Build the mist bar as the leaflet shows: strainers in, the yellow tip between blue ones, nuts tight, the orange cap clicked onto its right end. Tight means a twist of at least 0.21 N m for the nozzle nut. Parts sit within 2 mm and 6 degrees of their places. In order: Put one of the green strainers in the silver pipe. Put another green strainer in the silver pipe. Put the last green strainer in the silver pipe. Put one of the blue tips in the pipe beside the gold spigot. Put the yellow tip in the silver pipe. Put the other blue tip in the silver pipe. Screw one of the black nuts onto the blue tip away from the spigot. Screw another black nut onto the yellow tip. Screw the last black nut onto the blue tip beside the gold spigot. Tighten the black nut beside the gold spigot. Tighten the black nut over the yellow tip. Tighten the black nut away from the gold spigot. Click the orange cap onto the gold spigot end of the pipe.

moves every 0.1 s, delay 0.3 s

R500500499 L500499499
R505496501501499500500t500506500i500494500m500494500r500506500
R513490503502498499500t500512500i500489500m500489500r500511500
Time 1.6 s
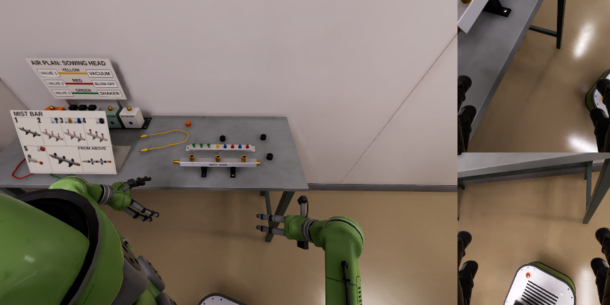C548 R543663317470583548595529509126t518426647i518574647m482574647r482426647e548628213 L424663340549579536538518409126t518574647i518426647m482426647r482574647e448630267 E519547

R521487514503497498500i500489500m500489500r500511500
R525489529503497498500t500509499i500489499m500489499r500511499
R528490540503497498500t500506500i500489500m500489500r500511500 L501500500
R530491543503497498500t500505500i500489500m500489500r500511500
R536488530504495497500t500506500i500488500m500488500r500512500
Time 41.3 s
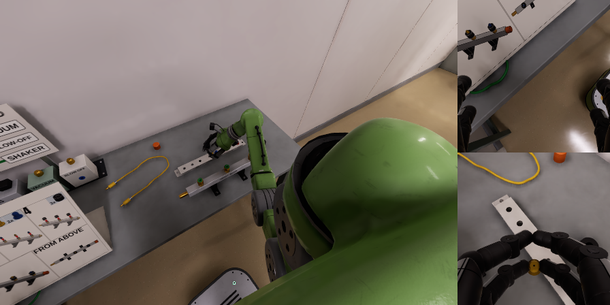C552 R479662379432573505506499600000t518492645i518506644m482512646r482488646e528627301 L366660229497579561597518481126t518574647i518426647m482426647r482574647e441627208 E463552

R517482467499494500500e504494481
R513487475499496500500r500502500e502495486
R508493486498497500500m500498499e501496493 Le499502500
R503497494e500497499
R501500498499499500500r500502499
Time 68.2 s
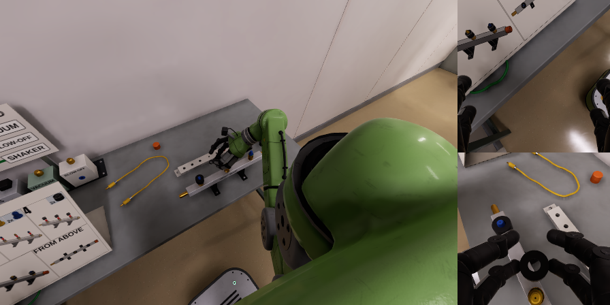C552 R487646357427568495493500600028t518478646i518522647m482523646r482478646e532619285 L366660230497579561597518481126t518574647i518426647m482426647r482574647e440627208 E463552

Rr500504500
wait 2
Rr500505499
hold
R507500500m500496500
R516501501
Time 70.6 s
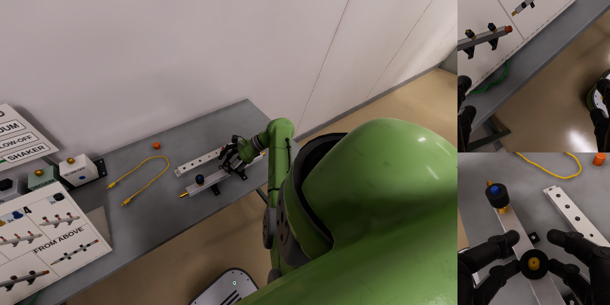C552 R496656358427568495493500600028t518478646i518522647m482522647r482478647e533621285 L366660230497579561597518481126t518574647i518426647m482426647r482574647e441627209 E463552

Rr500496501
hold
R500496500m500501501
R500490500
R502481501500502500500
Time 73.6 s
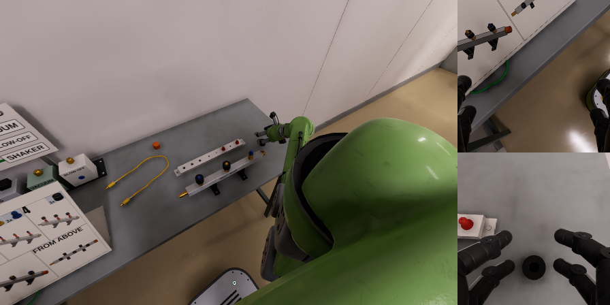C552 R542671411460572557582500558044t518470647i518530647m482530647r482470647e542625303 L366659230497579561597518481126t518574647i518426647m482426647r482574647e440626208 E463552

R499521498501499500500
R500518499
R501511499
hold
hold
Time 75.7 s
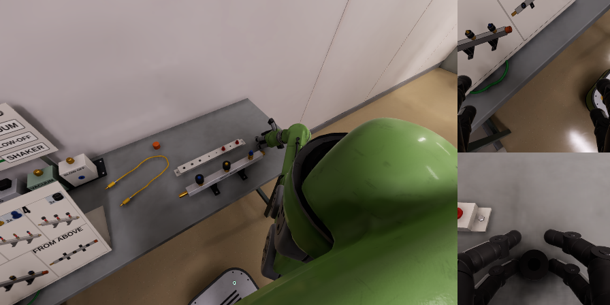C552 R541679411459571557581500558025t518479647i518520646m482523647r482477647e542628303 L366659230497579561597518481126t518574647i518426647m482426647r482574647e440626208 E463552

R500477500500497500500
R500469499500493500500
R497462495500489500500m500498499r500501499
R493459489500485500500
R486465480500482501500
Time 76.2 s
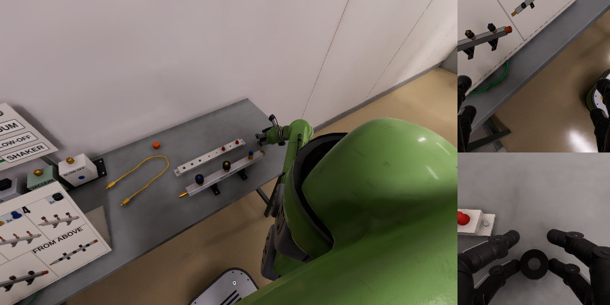C552 R541673411458572556580499561028t518478647i518522647m482523647r482477647e543626303 L366659230497579561597518481126t518574647i518426647m482426647r482574647e440626208 E463552

R480475472499482501500r500502499
R476482467499482500500
R474484466499481500500
R473485465499481501500m500498500r500502500
R473485464499481501500
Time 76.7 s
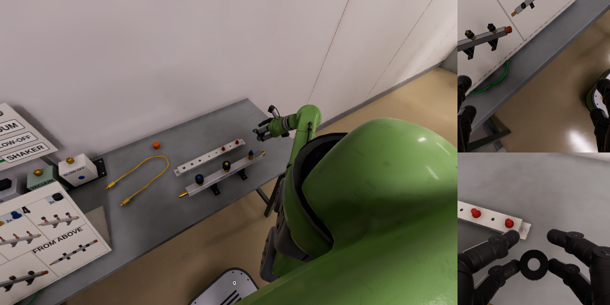C552 R534656402445572543561499579028t518478647i518522647m482522647r482477646e543621304 L366659229497579561596518481126t518574647i518426647m482426647r482574647e440626208 E463552

R472484462500481501500e492496488
R471484462500483501500m500497499e492497487
R475487467499487501500
R481489475499490501500
R489494485
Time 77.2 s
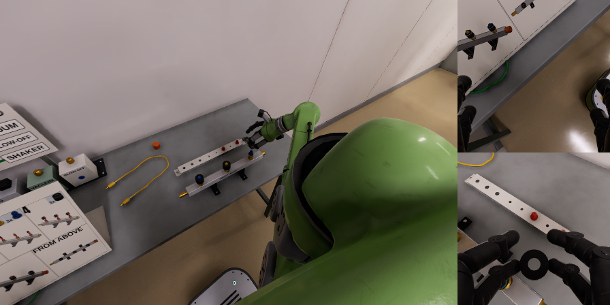C552 R520649384435572524533499594028t518478647i518522647m482523647r482478647e540618298 L366659230497579561597518481126t518574647i518426647m482426647r482574647e440627208 E463552

Rr500503499
R500500499499499500500
hold
hold
hold
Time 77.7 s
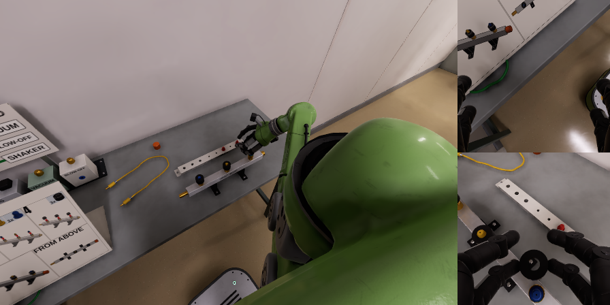C552 R513645376432572516523500597028t518478647i518522647m482522647r482478647e537618293 L366660230497579561597518481126t518574647i518426647m482426647r482574647e441627209 E463552

R510500497
R520501495
R521503495
R516506496
R509507497
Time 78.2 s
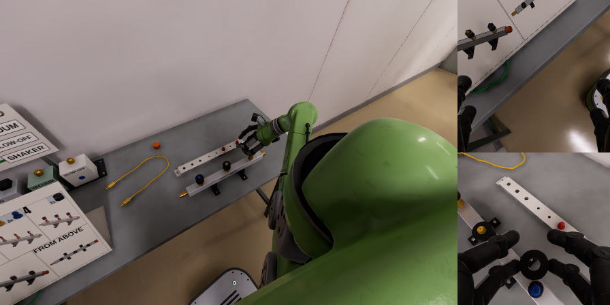C552 R516646375432572515522500597028t518478647i518522647m482522647r482478647e538617293 L366660230497579561597518481126t518574647i518426647m482426647r482574647e441627209 E463552

R503508498
R500511499
R500513500
R500515499
R501515499
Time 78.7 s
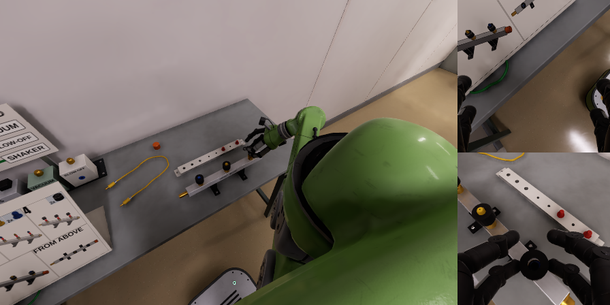C552 R521649374432572515522500597028t518478647i518522647m482522647r482478647e539618293 L366660230497579561597518481126t518574647i518426647m482426647r482574647e440627208 E463552

R500510499r500503500
hold
hold
hold
Rr500503499
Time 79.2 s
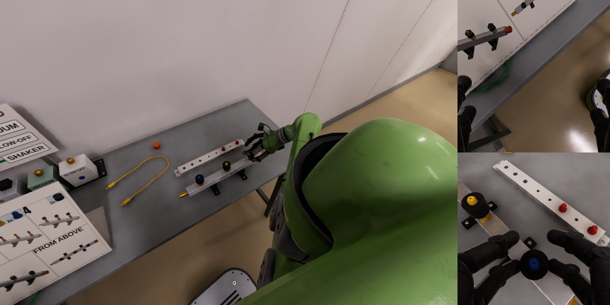C552 R521656374432572515522500598028t518478647i518522647m482522646r482478647e539620292 L366660230497579561597518481126t518574647i518426647m482426647r482574647e440627208 E463552

R501499499
R501494499m500496500
R501489499502499500500r500502499
R500487499509490496500
R500488499517479491500m500496499
R500488500525468486500
R500489500530461483500m500501500
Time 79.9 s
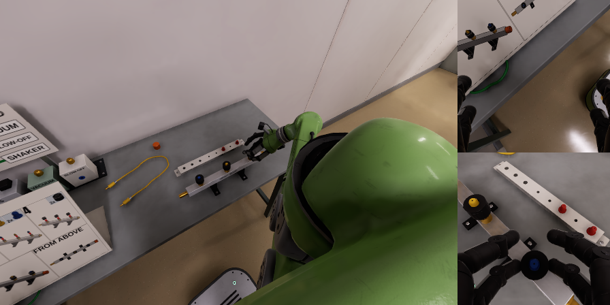C552 R521654374432572516522499598028t518478647i518522647m482523647r482478647e539620292 L366660230497579561597518481126t518574647i518426647m482426647r482574647e440627208 E463552

R500491501531457483500m500502500r500504499e498507509 Le500499500
R500492501530454483500m500503500r500508498
R500494502528453483500r500511498
R500497501526452483500r500504499e496496506
R500498500524451484500r500499501e495490503 Le499502500
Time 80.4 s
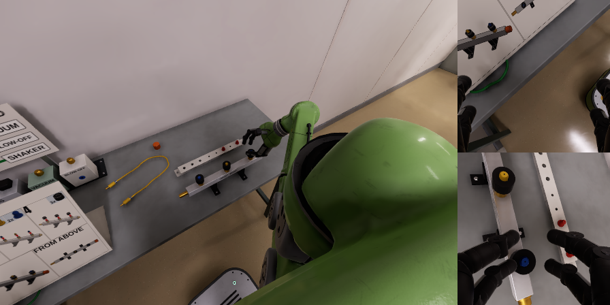C552 R521649374442581513464461585028t518478647i518522647m482520646r482471648e538620295 L366659230497579561596518481126t518574647i518426647m482426647r482574647e441626209 E463552

R500498498523450484500r500497501e495488502
R500501497521449485500
R500502498519448485500
R501504500517448486500
R501505500515447486500
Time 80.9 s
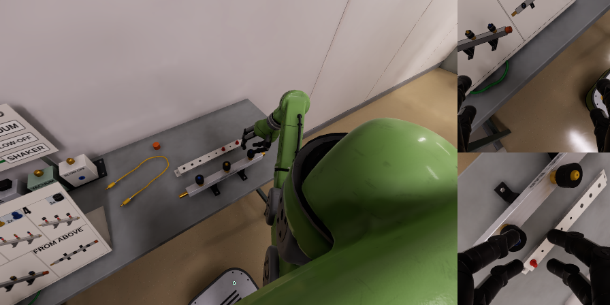C552 R522648374458590509410458504028t518478647i518522647m482522646r482480646e536619297 L366660229497579561597518481126t518574647i518426647m482426647r482574647e440627208 E463552

R501506499513447486500
R501506499511446487500
R501506499509446488500
R501507498507445488500
R501507498506444488500
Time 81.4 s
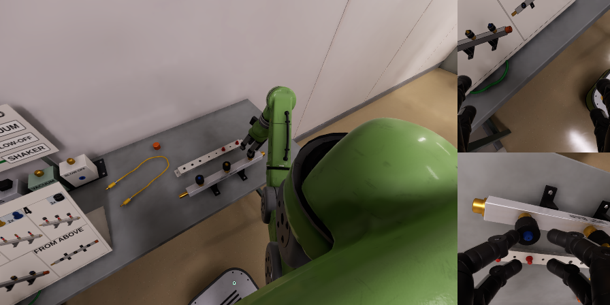C552 R522651374475597505442489420028t518478647i518522647m482522646r482478647e533622300 L366660229497579561597518481126t518574647i518426647m482426647r482574647e440627208 E463552

R501508499504445489500
R501508499502453491500
R502508499500463493500
R501510499500478496500
R501512499
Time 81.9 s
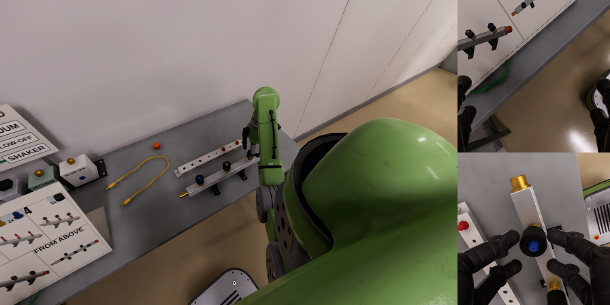C552 R523655373493600501534503406028t518478647i518522647m482522646r482478647e530621302 L366660230497579561597518481126t518574647i518426647m482426647r482574647e441627209 E463552

hold
R501503499
hold
hold
R500499500t500503500i500497500m500498500r500503500
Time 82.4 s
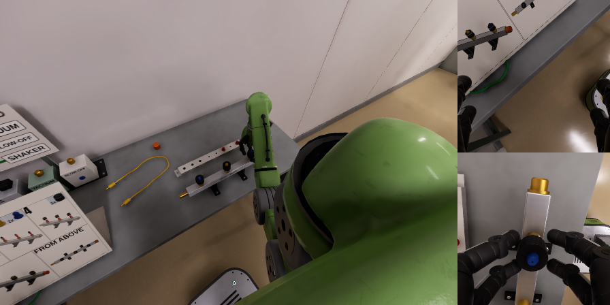C552 R523660373500600500564500423028t518478647i518522647m482522646r482478647e529625302 L366660229497579561597518481126t518574647i518426647m482426647r482574647e441627208 E463552

R499499501t500506500i500495500m500495500r500505500
Rr500505500
R500499500500504500500t500506500i500495500m500495500r500505500
R501500499500523500500i500495500m500495500r500505500
R501500499500544500500t500503499i500497499m500497499r500503499
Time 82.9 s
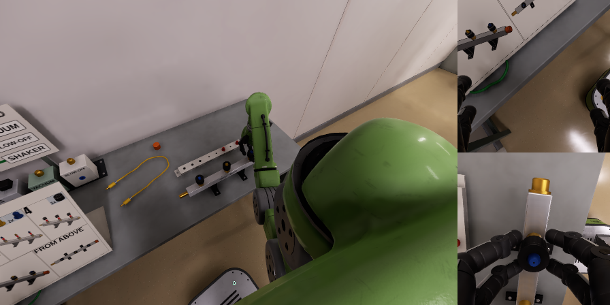C552 R523660374500600500564500423021t518482647i518519647m482520646r482481647e529625302 L366660230497579561597518481126t518574647i518426647m482426647r482574647e441627208 E463552

R501499499500556500500t500508497i500488496m500488496r500512496
R500499499500558500500t500509496i500488495m500488495r500512495
R500499499500558500500t500508497r500511496
R500499499500558500500t500506498i500492497m500493498r500508497
R500499499500558500500t500505498i500493497m500494498r500507497
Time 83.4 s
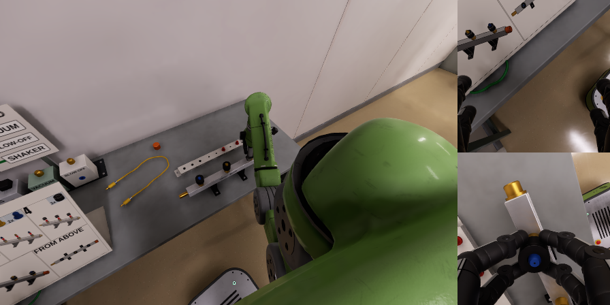C552 R523660374500600500508500400008t518488646i518512645m482512645r482489646e529622301 L366660229497579561597518481126t518574647i518426647m482426647r482574647e441627208 E463552

R500498499500559500500t500504499i500494498m500495499r500505498
R500498499500558500500t500503499i500496499m500497499r500504499
R500499499500558500500t499502499i500497499m500498499r500503499
R500499499500558500500t499501500i500498500m500499500r500502500
R500499499500559500500i500499500m500501500r500501500e500494499
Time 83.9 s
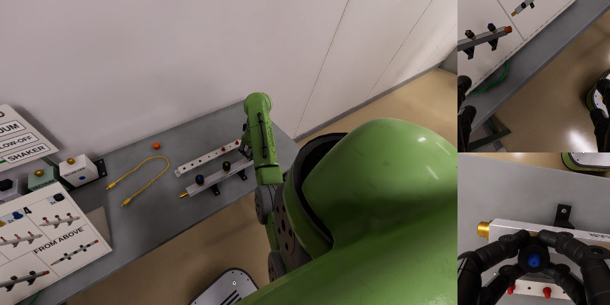C552 R523660374500600500418500442007t519489646i518512645m482511645r482489645e529616299 L366660229497579561597518481126t518574647i518426647m482426647r482574647e440627208 E463552

R500499499500558500500t500501500i501500500e500499500
R500499499500558500500i500501500r500500499e500502501
R500499499500558500500t500501500m500501501e500500500
R500499499500559500500e500500500
R500499499500559500500r500500501e500499500
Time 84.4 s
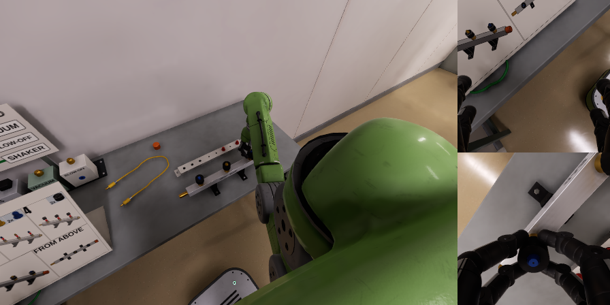C552 R523660374500600500408500540008t518488647i518512646m482513646r482488646e529612299 L366660230497579561596518481126t518574647i518426647m482426647r482574647e440627208 E463552

R500499499501558500500t500500499i500501500e500500500
R500499499501558500500e500500499
R500499499500559500500m500501500e500501500
R500499499500559501500e500500500
R500499499500558500500t500502500i500498500m500499499r500501499e500500500
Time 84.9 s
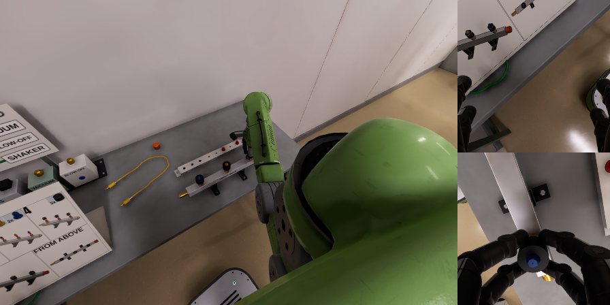C552 R523660374500600500488500599010t519487647i518513646m482514647r482487647e529612299 L366660230497579561597518481126t518574647i518426647m482426647r482574647e440627208 E463552

R500499499500559500500t500503499i500497499m500497498r500503498e500500500
R500499499500559500500i500496498m500496498r500504498e500500500
R500499499501558500500i500497499m500497499r500502499e500500499
R501499499501555500500t500501500m500498500
R501498499500536500500t500502499i500497499m500497499r500502499
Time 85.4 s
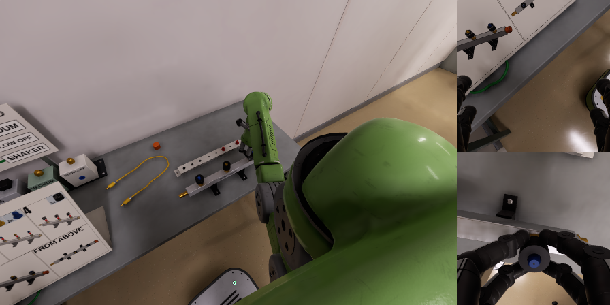C552 R523660374500600499579500561009t519489646i518513646m482514646r482488646e529612299 L366660230497579561597518481126t518574647i518426647m482426647r482574647e440627208 E463552

Rt500502500i500496499
R500499499500502500500i500497499m500498499
Rt500501500m500499500r500501500
Ri500499500
Rm500499500r500501500
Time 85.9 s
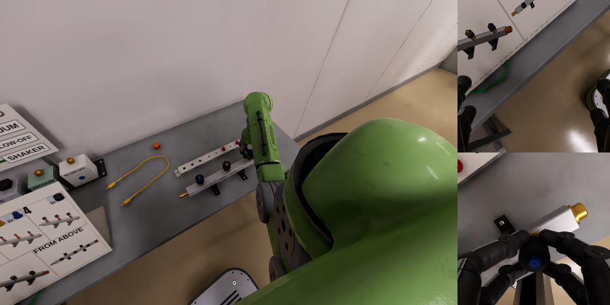C552 R523660374500600500600500503008t519489646i518513646m482513646r482489646e529610298 L366660229497579561597518481126t518574647i518426647m482426647r482574647e441627208 E463552

Rt500499500i500501500m500500499r500499500
Rt500498500m500501500
Rt500497500i500502500m500502500r500497500
Rt500497500i500503500m500503500r500497500
Rt500497500i500504500m500504500r500495500
hold
Rm500501500r500498500
Rt500498500r500499500
R501499500500496500500r500499500
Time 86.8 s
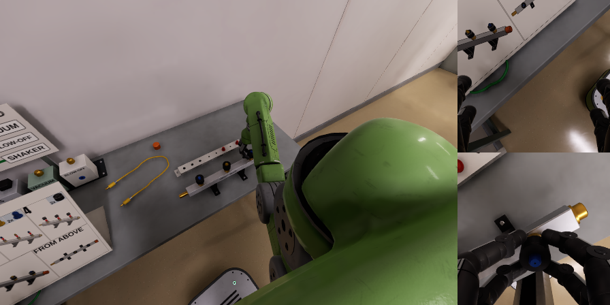C552 R523660374500600500600500503016t519485646i518517647m482516646r482485646e529610298 L366660229497579561597518481126t518574647i518426647m482426647r482574647e441627208 E463552

R501499500500477500500t500498500m500500501
R501499499500456500500r500499500
R500500499500444500500m500501500r500499500
R500500499500441500500
R501500499500441500500
